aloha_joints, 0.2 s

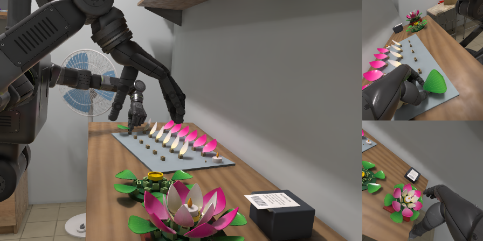R joints 130 100 -84 117 -87 94 -162, 329 -461 303, 0 0 -100, 100 0 0, 96, tips 15 -12 123, 21 106 124, 4 106 125, -13 107 122, -28 104 102. L joints 73 67 -75 49 123 -98 -91, 411 511 38, -25 -6 -97, -21 98 -1, 1, tips 15 -35 123, 16 -57 125, 7 -45 63, -10 -42 56, -22 -42 51. Torso joints 245. Base. Camera 233 -1069 425, 26 94 -21, 97 -25 6
[1.280, 1.163, -1.312, 0.864, 2.145, -1.707, -1.592, 0.01, 0.015, -0.035, 0.123, 0.016, -0.057, 0.125, 0.007, -0.045, 0.063, -0.010, -0.042, 0.056, -0.022, -0.042, 0.051, 2.273, 1.737, -1.458, 2.047, -1.527, 1.647, -2.831, 1.00, 0.015, -0.012, 0.123, 0.021, 0.106, 0.124, 0.004, 0.106, 0.125, -0.013, 0.107, 0.122, -0.028, 0.104, 0.102, 0.245, 0.000, 0.000, 0.000]

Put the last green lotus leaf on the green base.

[1.296, 1.172, -1.305, 0.877, 2.140, -1.722, -1.575, 0.00, 0.016, -0.044, 0.120, 0.018, -0.047, 0.122, 0.007, -0.045, 0.063, -0.010, -0.042, 0.057, -0.022, -0.042, 0.051, 2.273, 1.737, -1.458, 2.047, -1.527, 1.647, -2.831, 1.00, 0.015, -0.012, 0.123, 0.021, 0.106, 0.124, 0.004, 0.106, 0.125, -0.013, 0.107, 0.122, -0.028, 0.104, 0.102, 0.245, 0.000, 0.000, 0.000]
